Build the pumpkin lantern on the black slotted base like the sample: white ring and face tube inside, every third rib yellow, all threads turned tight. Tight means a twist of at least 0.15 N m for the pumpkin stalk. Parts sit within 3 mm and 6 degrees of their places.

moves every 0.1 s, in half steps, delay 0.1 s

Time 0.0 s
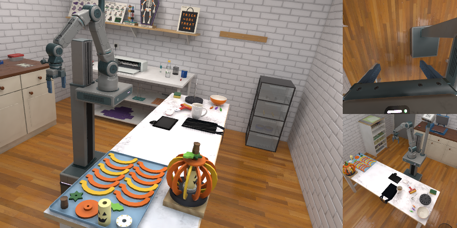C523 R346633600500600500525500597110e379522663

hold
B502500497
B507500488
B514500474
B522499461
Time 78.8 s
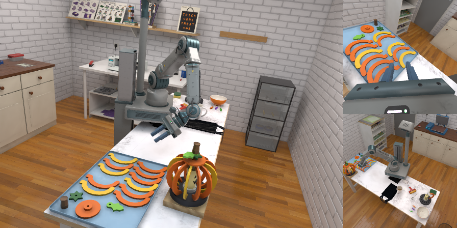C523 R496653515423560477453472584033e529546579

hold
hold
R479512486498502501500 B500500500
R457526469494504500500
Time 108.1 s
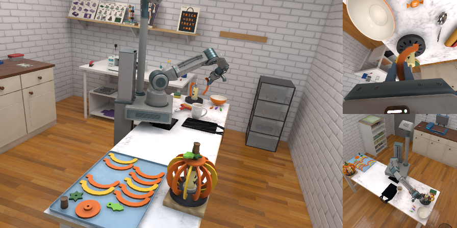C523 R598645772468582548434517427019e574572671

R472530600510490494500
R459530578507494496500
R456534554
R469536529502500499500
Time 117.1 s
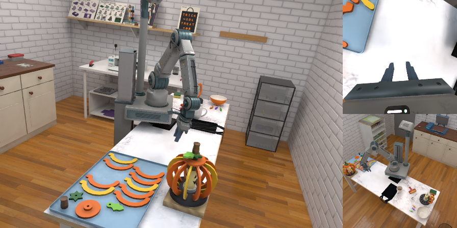C523 R524666542477596516491482598033e518539583

R437516407489528511500
R439516408489528511500
R439516408489526511500
R441520408489524509500
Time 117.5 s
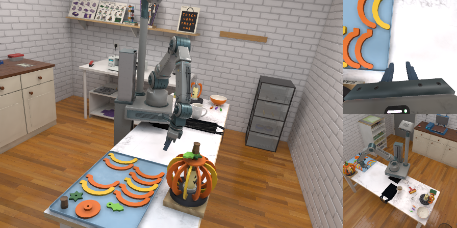C523 R510669522473595513514490599033e517548573

R441522408490520507500
R444524410492516506500
R449528409495512505500
R458532420495508503500
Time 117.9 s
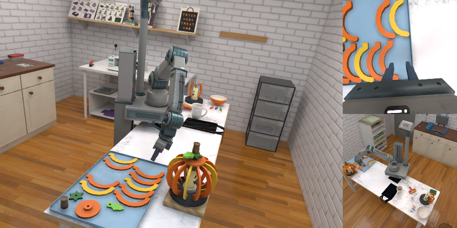C523 R498674502469594512529498596033e514561562

R470534436498504501500
R484536462
R496536486
R501522498
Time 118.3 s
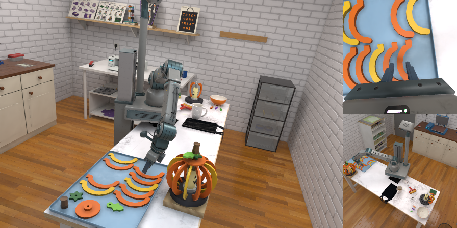C523 R491682488468594512534499594033e510576553

hold
hold
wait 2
R500502500
R502506501
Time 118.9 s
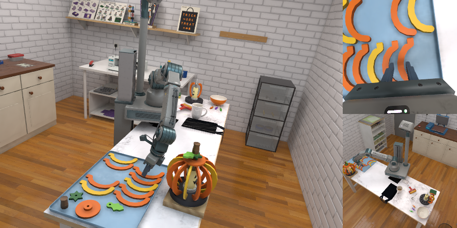C523 R491684487468594512533500594033e510577552

R502510501500502500500
R501510502
R501510502
R501510502
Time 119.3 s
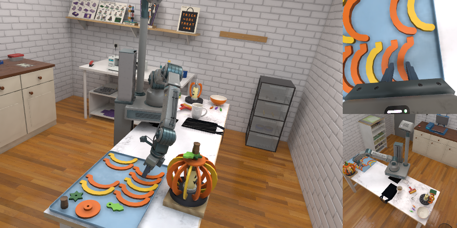C523 R491686488468594512534500594033e510579552

R502512501
R500510500
R500510500
R500510500
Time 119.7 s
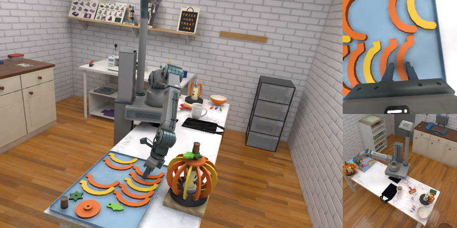C523 R491689488468594512534500594033e511580551

R500510500
R500500500
hold
hold
